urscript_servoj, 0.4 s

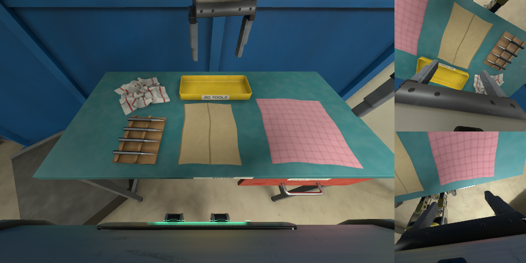R joints 20 114 -5 122 118 -91 27, 293 -380 1114, 0 0 -100, 0 -100 0, 110. L joints 118 0 -98 67 -61 94 -105, 451 -50 1147, 0 0 -100, -17 99 0, 99. Torso joints 436. Base. Head 0 55. Camera 112 0 1298, 57 0 -82, 0 -100 0
servoj([0.3457, 1.9968, -0.0948, 2.1315, 2.0555, -1.5807, 0.4686]) # right
rq_move(0) # right
servoj([2.0585, 0.0042, -1.7187, 1.1630, -1.0707, 1.6376, -1.8330]) # left
rq_move(26) # left
set_torso([0.436])
set_base([0.000, 0.000, 0.0000])
set_head([-0.0015, 0.9597])

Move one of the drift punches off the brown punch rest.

servoj([0.3451, 1.9973, -0.0938, 2.1321, 2.0555, -1.5807, 0.4695]) # right
servoj([2.0406, 0.1912, -1.7748, 1.3807, -1.0954, 1.5604, -1.6056]) # left
rq_move(51) # left
set_base([0.000, 0.000, -0.0005])
